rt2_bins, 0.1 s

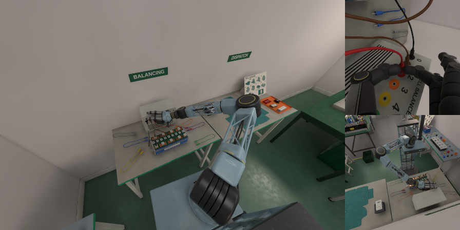R 743 98 171, 35 83 -43, -4 47 88, 4, tips 0 -16 159, 30 95 176, 0 11 161, -30 94 176. Camera 16 176 954, 67 -23 -71, -33 -94 0

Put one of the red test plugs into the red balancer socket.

0 130 128 128 128 128 128 254 128 128 128 128 128 128 128 128 128 128 128 128
